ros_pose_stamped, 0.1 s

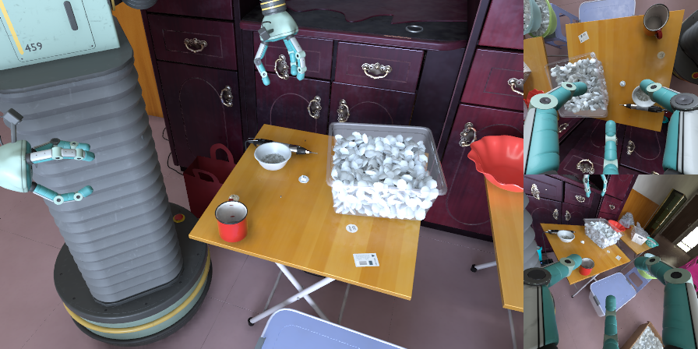R 396 -5 929, 3 95 -30, 99 -6 -9, 83, tips 0 -55 147, 41 23 147, -41 24 147. L 240 511 933, 33 7 -94, -24 -96 -15, 83, tips 0 55 147, 41 -23 147, -40 -23 147. Camera 1108 68 1410, -71 29 -64, 41 91 -3
right_pose: {position: {x: 0.3962, y: -0.0045, z: 0.9291}, orientation: {x: -0.604, y: -0.533, z: -0.408, w: 0.430}}
right_gripper: {position: 0.0833}
right_thumb: {thumb_x: 0.0000, thumb_y: -0.0549, thumb_z: 0.1468}
right_index: {index_x: 0.0407, index_y: 0.0235, index_z: 0.1469}
right_middle: {middle_x: -0.0407, middle_y: 0.0235, middle_z: 0.1469}
left_pose: {position: {x: 0.2396, y: 0.5105, z: 0.9326}, orientation: {x: -0.976, y: 0.131, z: -0.163, w: 0.056}}
left_gripper: {position: 0.0832}
left_thumb: {thumb_x: 0.0000, thumb_y: 0.0553, thumb_z: 0.1470}
left_index: {index_x: 0.0406, index_y: -0.0234, index_z: 0.1469}
left_middle: {middle_x: -0.0403, middle_y: -0.0234, middle_z: 0.1469}

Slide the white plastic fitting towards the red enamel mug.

right_pose: {position: {x: 0.3679, y: 0.0085, z: 0.9167}, orientation: {x: -0.540, y: -0.603, z: -0.384, w: 0.444}}
right_gripper: {position: 0.0646}
right_thumb: {thumb_x: 0.0000, thumb_y: -0.0469, thumb_z: 0.1468}
right_index: {index_x: 0.0307, index_y: 0.0175, index_z: 0.1469}
right_middle: {middle_x: -0.0307, middle_y: 0.0175, middle_z: 0.1469}
left_pose: {position: {x: 0.2136, y: 0.5391, z: 0.8801}, orientation: {x: -0.971, y: 0.163, z: -0.151, w: 0.086}}
left_gripper: {position: 0.0645}
left_thumb: {thumb_x: 0.0000, thumb_y: 0.0473, thumb_z: 0.1470}
left_index: {index_x: 0.0306, index_y: -0.0174, index_z: 0.1469}
left_middle: {middle_x: -0.0303, middle_y: -0.0174, middle_z: 0.1469}
